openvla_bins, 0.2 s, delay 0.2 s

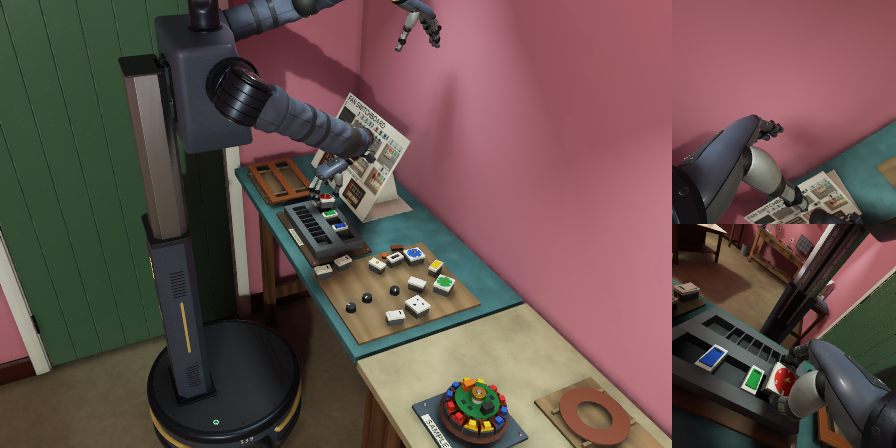R -34 -80 1814, -15 89 43, -90 7 -44, 36, tips 15 22 124, 24 73 125, 6 73 125, -10 43 56, -22 42 51. L 222 -484 1552, -3 82 57, -91 21 -35, 96, tips 15 12 123, 21 -106 124, 4 -106 125, -13 -107 122, -28 -104 102. Base. Camera 1853, 3 -82 -57

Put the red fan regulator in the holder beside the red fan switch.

128 130 129 128 128 128 57 128 128 128 128 129 128 128 128 128 128 128 128 128 128 128 128 128 128 128 128 128 255 128 128 128 128 128 128 128 128 128 128 128 128 128 128 128 128 128 128
